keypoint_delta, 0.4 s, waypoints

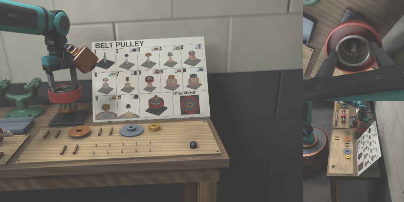R -328 302 953, 0 100 0, 71 0 71, 72. Camera 418, -2 36 93, 100 5 0

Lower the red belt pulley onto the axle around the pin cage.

R501520500507501507492501494
